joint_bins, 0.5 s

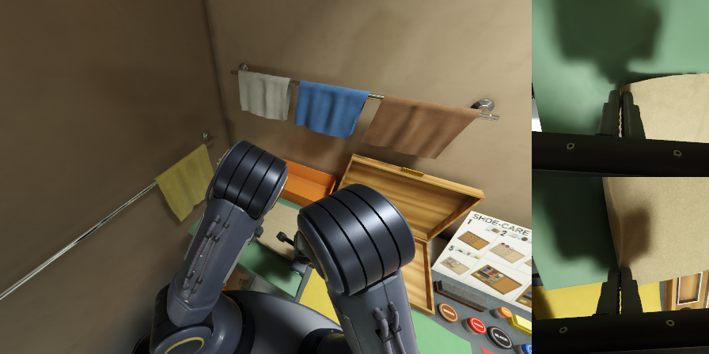R joints -67 52 -38 129 30 16 -67, 313 -43 43, 12 -3 -99, 96 -26 12, 2. L joints -51 50 -53 129 -123 -22 30, 368 157 44, 11 -3 -99, 96 -26 12, 2. Torso joints 581. Base. Head 15 45. Camera 51 22 737, 68 18 -71, 26 -97 0

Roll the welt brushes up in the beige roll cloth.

137 135 152 136 137 112 131 8 151 126 152 142 144 150 105 8 128 128 128 128 128 128
